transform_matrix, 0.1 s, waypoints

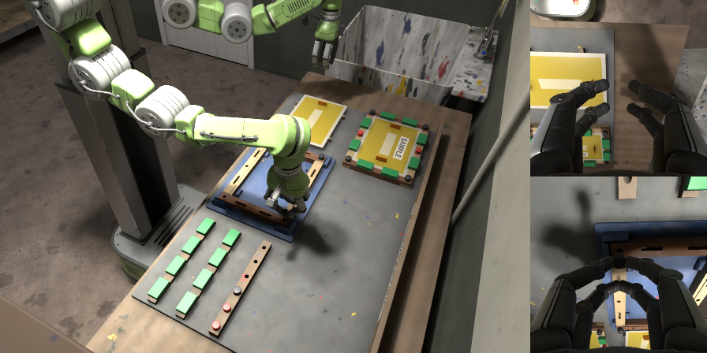R 585 -158 83, 0 14 -99, -100 0 0, 10, tips 19 -11 144, 18 14 145, -18 5 144, -18 -3 145. L 455 413 152, 0 0 -100, 0 100 0, 24, tips 18 20 146, 18 -20 147, -18 -20 147, -18 20 147. Base. Camera 800 -720 813, -31 62 -72, 89 45 0
right matrix: -0.002 -1.000 0.000 0.585 -0.991 0.002 0.137 -0.158 -0.137 0.000 -0.991 0.083; gripper: 0.010; thumb: 0.019 -0.011 0.144; index: 0.018 0.014 0.145; middle: -0.018 0.005 0.144; ring: -0.018 -0.003 0.145
left matrix: -1.000 0.003 -0.002 0.455 0.003 1.000 0.001 0.413 0.002 0.001 -1.000 0.152; gripper: 0.024; thumb: 0.018 0.020 0.146; index: 0.018 -0.020 0.147; middle: -0.018 -0.020 0.147; ring: -0.018 0.020 0.147
base: 0.000 0.000 0.000

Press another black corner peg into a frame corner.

right matrix: -0.014 -1.000 0.004 0.586 -0.991 0.015 0.134 -0.160 -0.134 -0.002 -0.991 0.072; gripper: 0.000; thumb: 0.019 0.028 0.115; index: 0.018 -0.039 0.096; middle: -0.018 -0.044 0.092; ring: -0.018 0.046 0.092
left matrix: -1.000 0.014 0.003 0.455 0.014 1.000 0.000 0.413 -0.003 0.000 -1.000 0.152; gripper: 0.025; thumb: 0.018 0.020 0.147
base: 0.001 0.000 0.000
